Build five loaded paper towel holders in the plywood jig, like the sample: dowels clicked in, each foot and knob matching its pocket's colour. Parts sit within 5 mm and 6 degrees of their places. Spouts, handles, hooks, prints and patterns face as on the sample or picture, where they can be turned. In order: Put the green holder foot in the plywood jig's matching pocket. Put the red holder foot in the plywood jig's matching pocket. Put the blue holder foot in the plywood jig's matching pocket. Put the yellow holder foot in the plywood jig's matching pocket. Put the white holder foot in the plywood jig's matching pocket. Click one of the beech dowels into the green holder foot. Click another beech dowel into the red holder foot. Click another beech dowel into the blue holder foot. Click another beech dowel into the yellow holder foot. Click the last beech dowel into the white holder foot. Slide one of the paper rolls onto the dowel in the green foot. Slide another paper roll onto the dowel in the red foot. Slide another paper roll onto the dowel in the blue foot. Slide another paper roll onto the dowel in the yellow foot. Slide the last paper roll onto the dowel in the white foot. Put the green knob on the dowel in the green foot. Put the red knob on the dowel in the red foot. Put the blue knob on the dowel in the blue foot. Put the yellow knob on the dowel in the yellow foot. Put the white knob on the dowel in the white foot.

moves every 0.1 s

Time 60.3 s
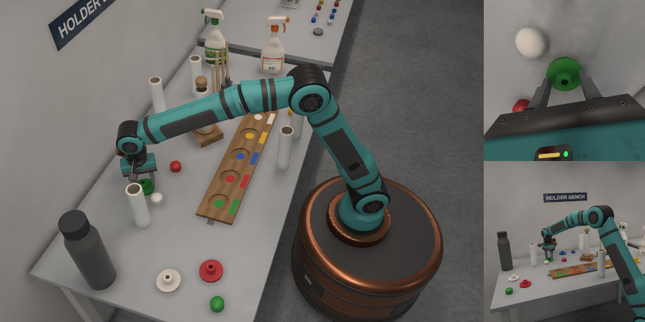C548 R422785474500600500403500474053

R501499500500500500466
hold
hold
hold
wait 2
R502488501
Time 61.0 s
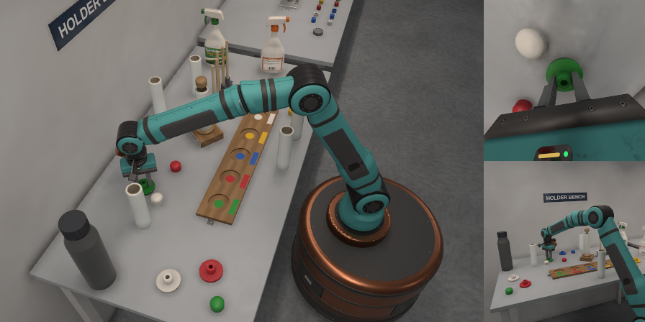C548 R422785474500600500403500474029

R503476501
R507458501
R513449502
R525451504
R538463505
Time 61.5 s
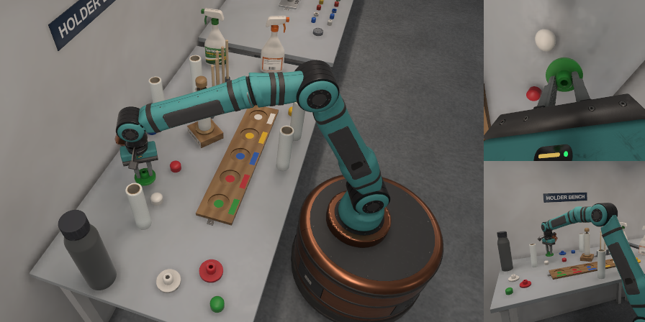C548 R426770474500600500403500474029

R551478503
R560489498
R564495491
R564497485
R563498480
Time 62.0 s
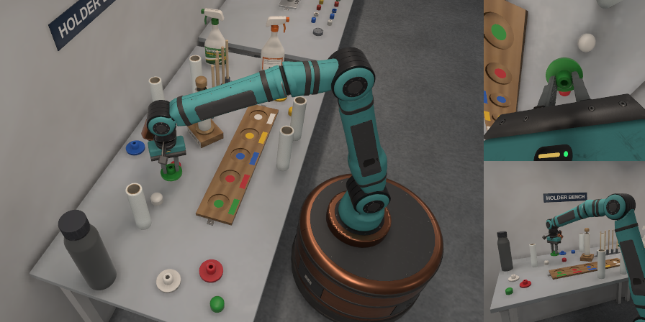C548 R451764472500600500403500474029

R562498477
R562498474
R561499473
R557502473
R552506476
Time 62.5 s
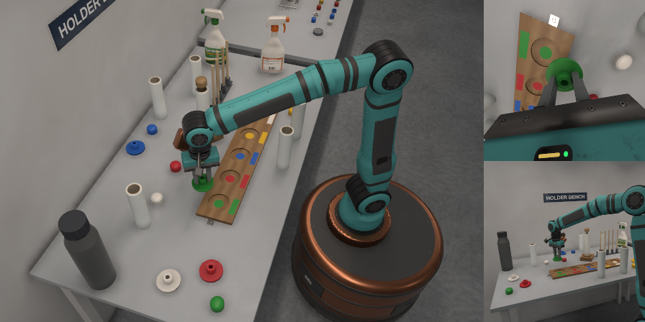C548 R477765460500600501403500474029

R538511483
R524515490
R511513496
R505509498
R502503500
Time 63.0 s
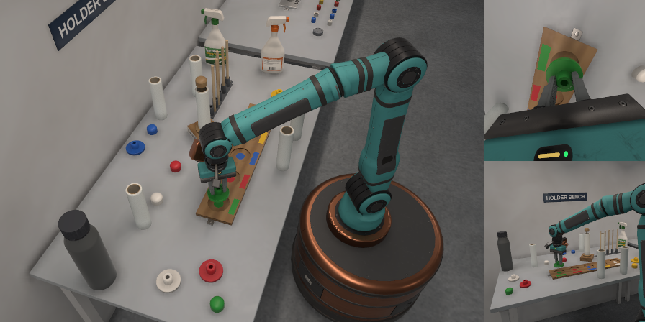C548 R488770455500600500403500474029

hold
hold
hold
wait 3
R500507500
R500516500
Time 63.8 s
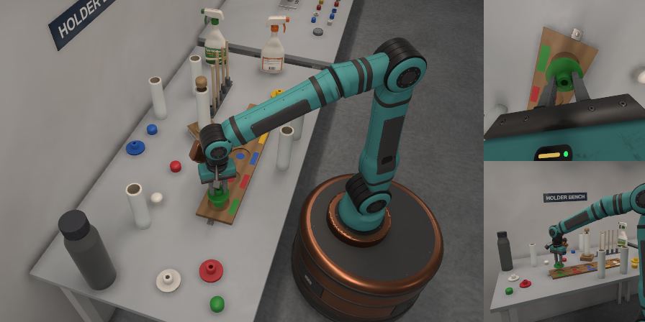C548 R487772455500600500403500474029

R500522500
R501521501
R501517501
R501513501
R501509500
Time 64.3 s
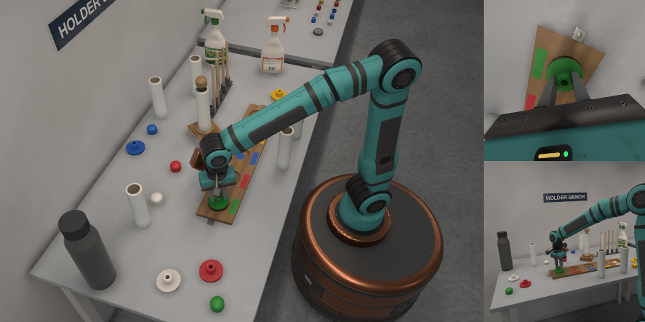C548 R487781455500600500403500474029

R501506500
R501506500
R501506501
hold
hold
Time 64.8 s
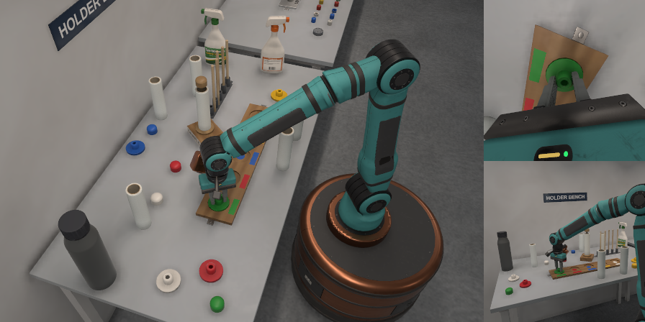C548 R487784455500600500403500474029

hold
R501499500500500500524
hold
hold
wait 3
R501489501
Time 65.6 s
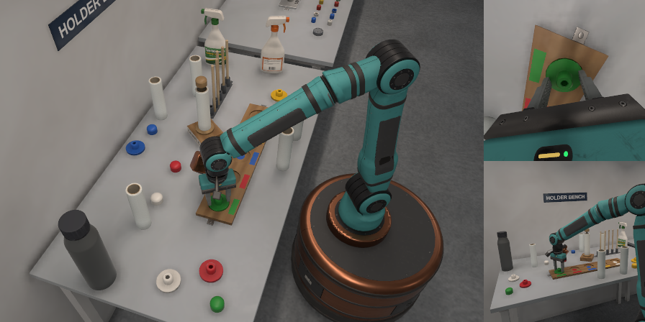C548 R487784455500600500403500474053

R500478500
R500467493
R500463483
R499467466
R498474451
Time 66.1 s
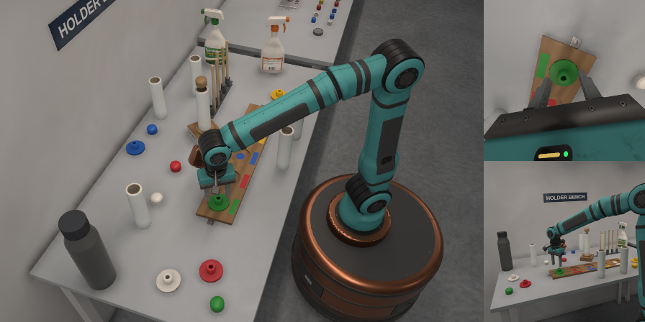C548 R487772450500600500403500474053

R498484440
R498491436
R498496435
R498499435
R498502435
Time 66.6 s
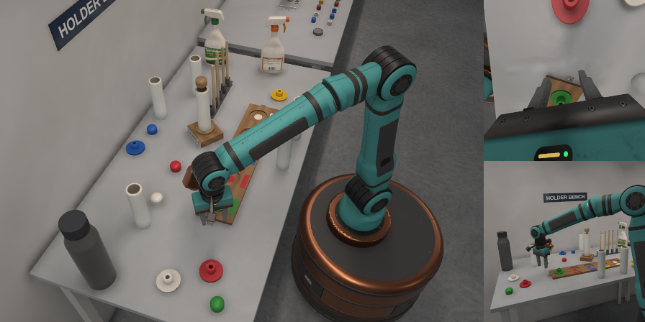C548 R485768422500600501403500474053

R498503436
R498506439
R498509445
R499512459
R500514475
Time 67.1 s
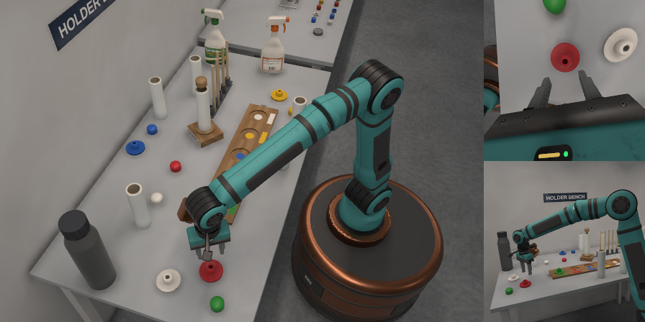C548 R484771396500600501403501474053

R501511489
R501507497
R501503500
hold
hold
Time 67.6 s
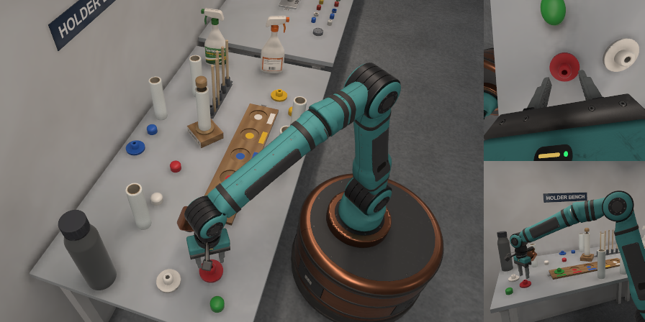C548 R484775394500600500403500474053

hold
R501506500
R501514500
R501521500
R501522501
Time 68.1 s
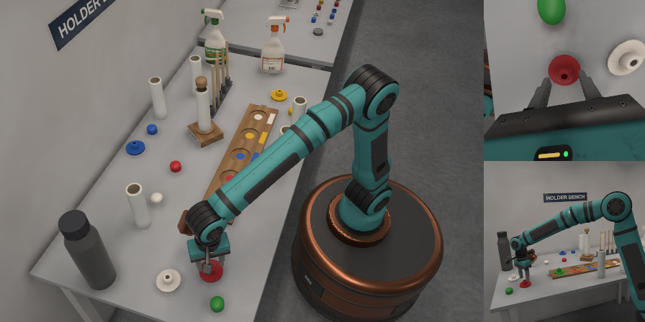C548 R484780393500600500403500474053

R501519501
R501514501
R501507500
hold
hold
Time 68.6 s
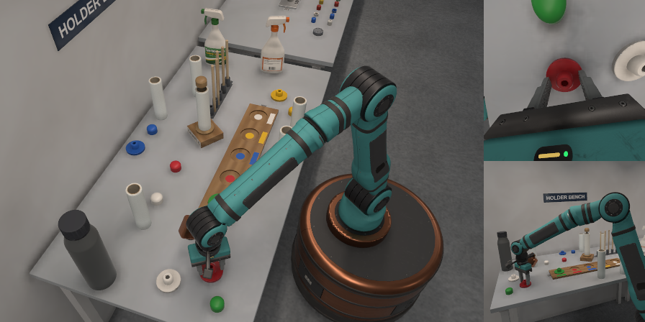C548 R484786394500600500403500474053

R501499501500500500466
hold
hold
hold
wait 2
R501491503
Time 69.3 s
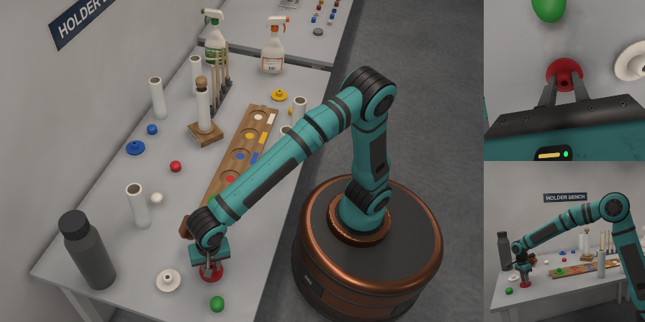C548 R484786394500600500403501474029

R502484509
R504477524
R506475539
R508475552
R509477559
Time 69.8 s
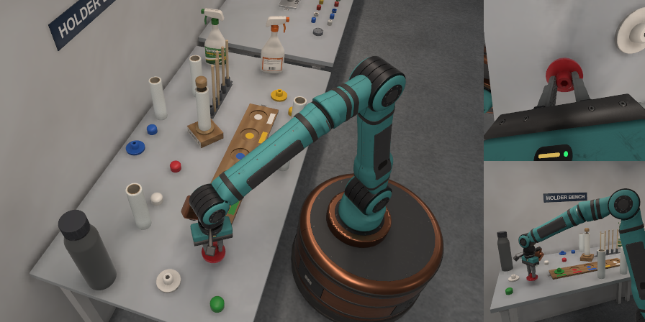C548 R486776408500600500403500474029

R510480562
R510482563
R510483563
R509484563
R510484564
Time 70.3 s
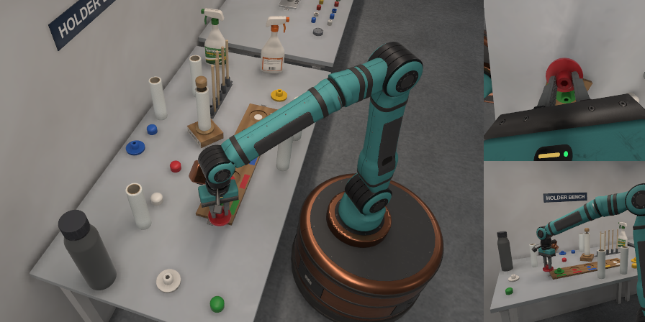C548 R490769435501600500403500474029

R510485564
R510486564
R510487564
R509489564
R510492565
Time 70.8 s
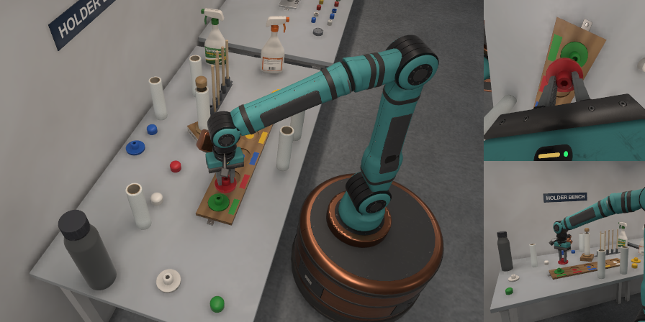C548 R494764463500600500403500474029

R509498562
R508505556
R506514540
R504519524
R502517511
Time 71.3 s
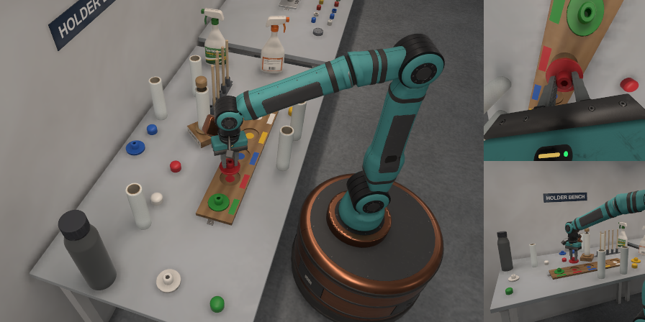C548 R497769482501600500403501474029

R501512504
hold
hold
R501499500
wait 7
R501499500
hold
hold
R501507500
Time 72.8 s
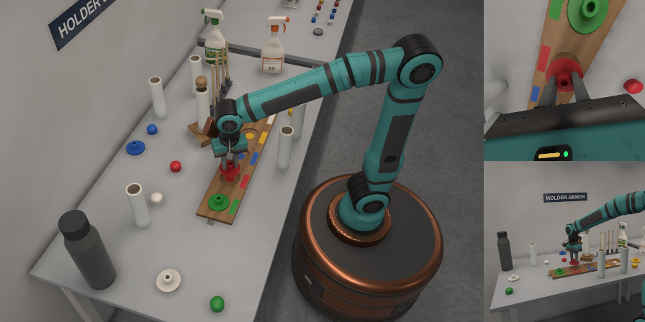C548 R497771483500600500403501474029

R501516500
R500522500
R500522500
R500517500
R501513500
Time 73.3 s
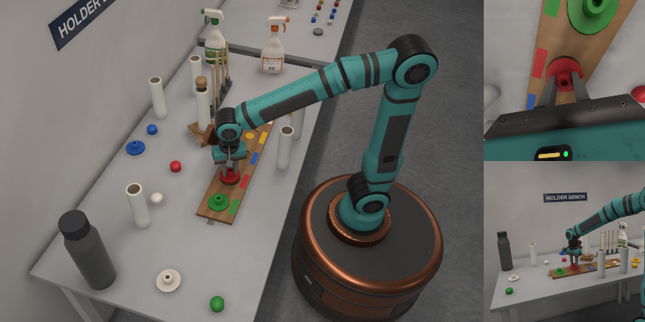C548 R496780483501600500403501474029

R501509500
R501507500
R501506500
R501505500
R501503500
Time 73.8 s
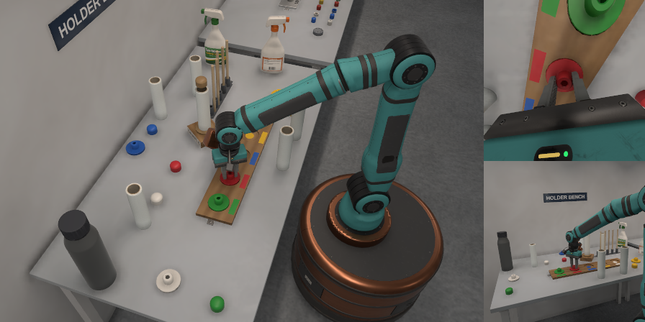C548 R497784483500600500403501474029

hold
hold
R501500500500500500524
hold
hold
hold
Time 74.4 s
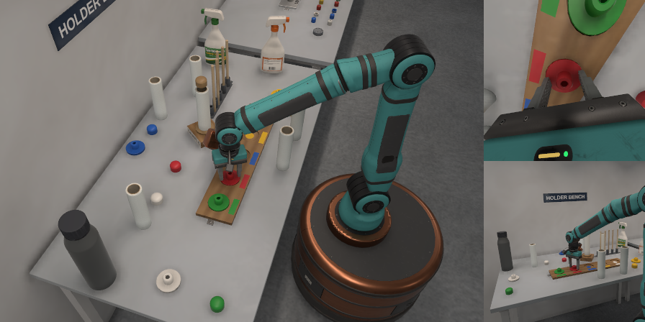C548 R497784483501600500403501474053

hold
hold
R501488501
R500478501499501500500
R493467503499504500500
R482463505498508500500
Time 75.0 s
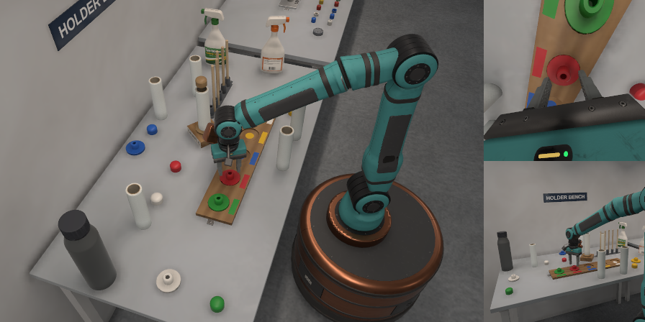C548 R495776483501600499403500477053

R465467509497512500500
R451475513497514500500
R442484517496515500500
R438490518496515500500
R437494518496516500500
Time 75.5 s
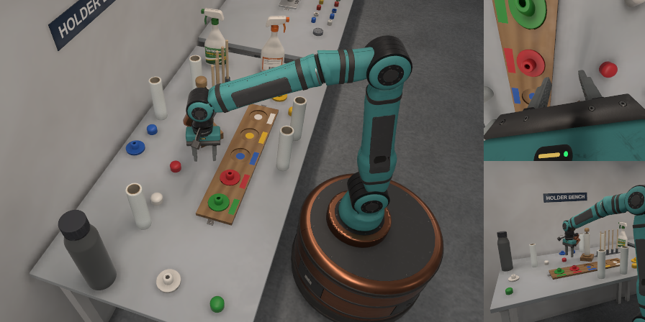C548 R472768489500600494400500498053

R436497518496516500500
R436499519497516501500
R437500520497516501500
R438500520496516501500
R438500522496516501500
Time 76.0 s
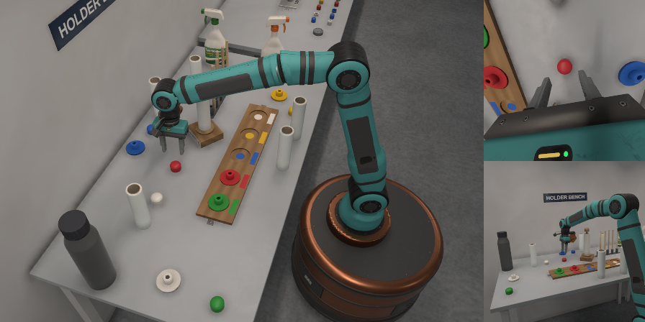C548 R444768498498599488403501523053

R439500525496516502500
R440500528497516502500
R442499532497515502500
R444500535497515502500
R448503537497515502500
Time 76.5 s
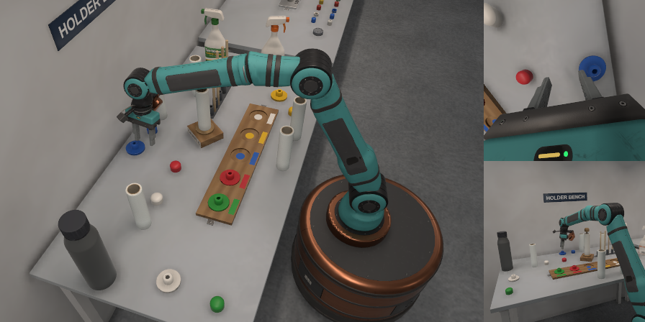C548 R417768512493599485411501545053

R455506536497514502500
R467512527497511502500
R480515517498508502500
R491514508
R497508503
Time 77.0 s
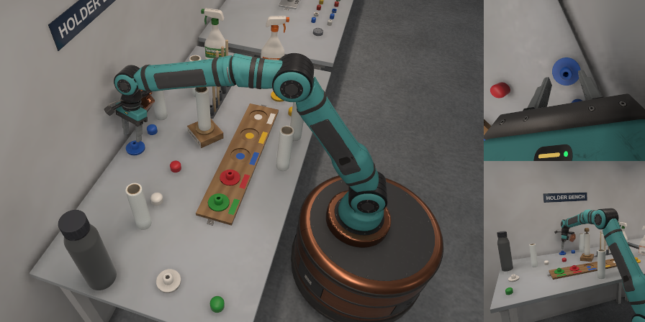C548 R406774521489598483418501557053

R500504501
hold
hold
hold
R501506500
R501514500
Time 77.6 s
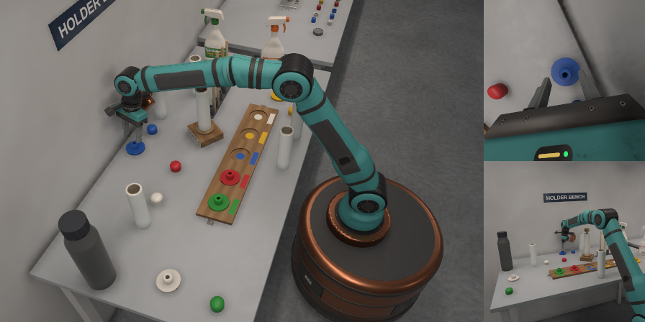C548 R406775521488598483418500557053

R501521500
R500522500
R501519500
R501514500
R501507500
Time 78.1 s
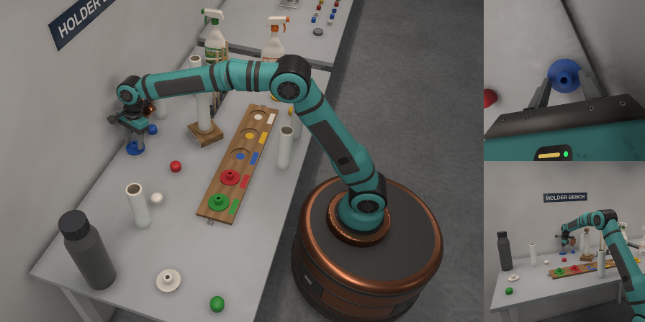C548 R406784521489598483418500557053

R501502500
hold
R501499500500500500466
hold
hold
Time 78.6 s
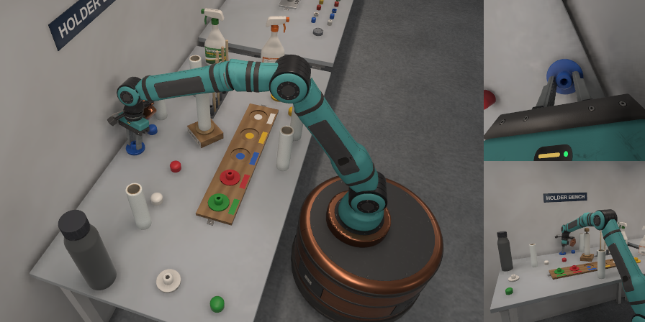C548 R406785521489598483418500557029

hold
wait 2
R502487499
R504475498500498500500
R511458494500495501500
R520449489500492500500
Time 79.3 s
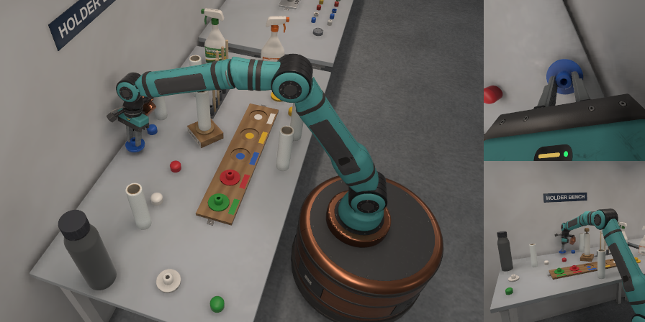C548 R407779520489598483417500555029

R531447482500490500500
R540450476500490500500
R546456472500490500500
R550461470500490500500
R553466469500489500500
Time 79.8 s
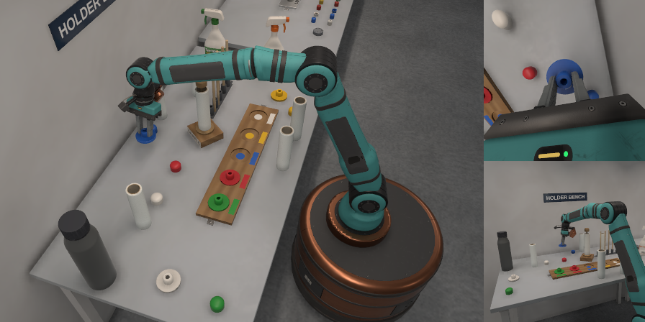C548 R423758510491598481409500542029

R555470468500489500500
R556472468500489499500
R557474468500490499500
R558474471499490499500
R560474473499490500500
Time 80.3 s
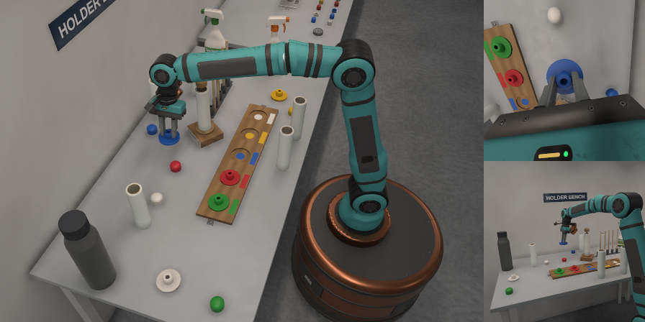C548 R448746496494598480404500527029

R562473478500489500500
R563473484500490500500
R563473492500490499500
R563474501500491499500
R561475514500493499500
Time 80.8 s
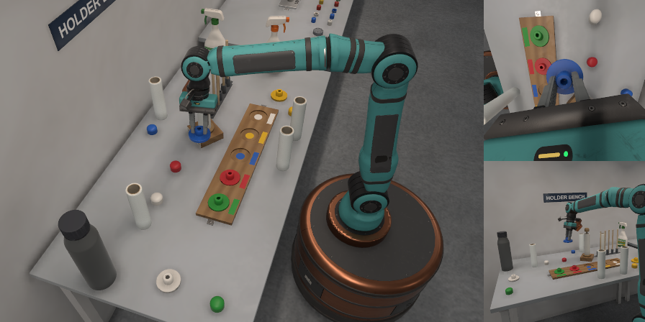C548 R475735489497598480401500512029

R559477526
R554486536
R549497541500500500500
R542518540
R535536535
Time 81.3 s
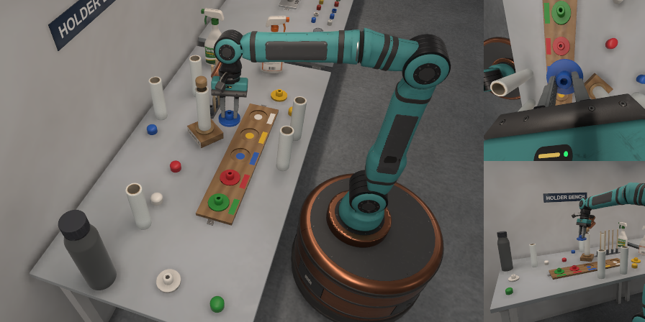C548 R498731503498598479400500509029

R526553526
R518561518
R512565511
R508564507
R504556503
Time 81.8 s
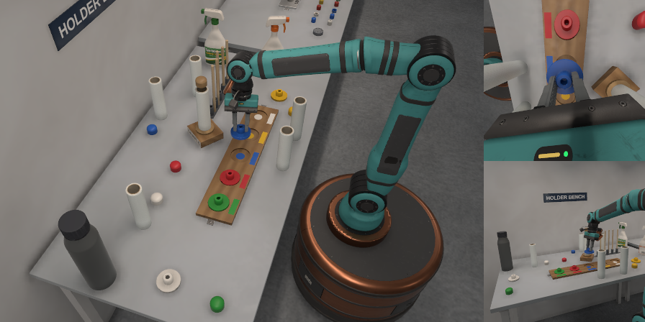C548 R506757511499598479400500509029

R502545501
R501529500
R501516500
R501506500
hold
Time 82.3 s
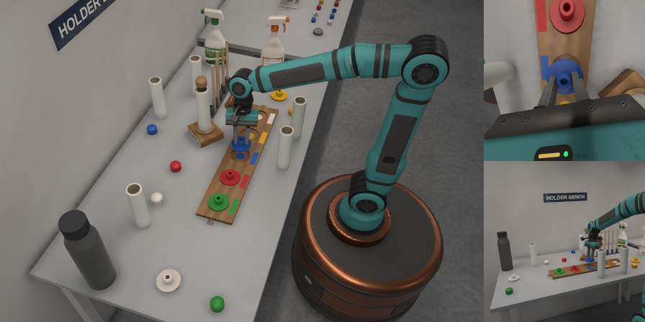C548 R507771512498598479400500509029

hold
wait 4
R500500497
R499503494
R499508494
R499514496
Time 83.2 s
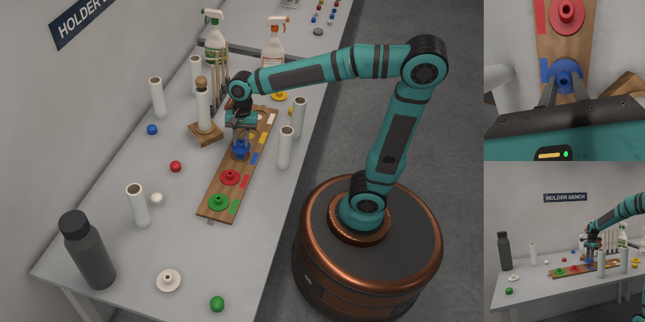C548 R506773510498598479400500509029

R500518498
R501520499
R501517500
R501513500
R501509500
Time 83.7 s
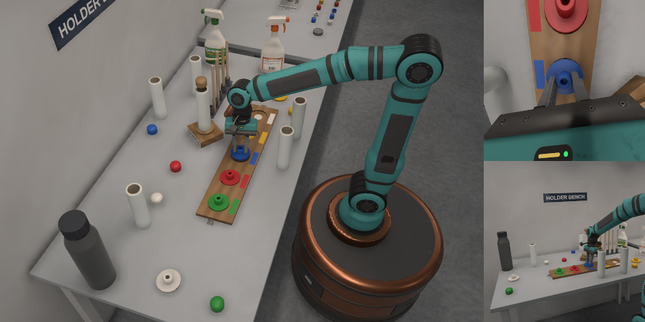C548 R506781510498598479400500509029

R501507500
R501506500
R500506500
R501504500
hold
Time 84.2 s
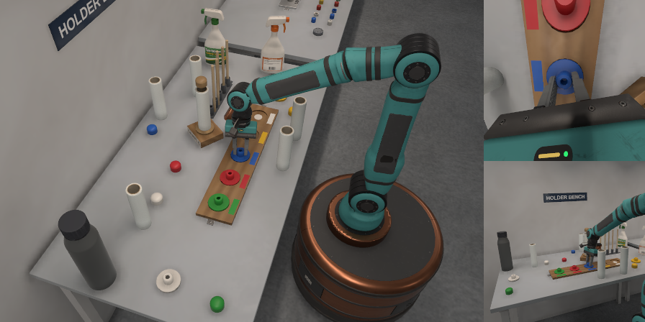C548 R506784510498598479400500509029

hold
R501500500500500500525
hold
hold
hold
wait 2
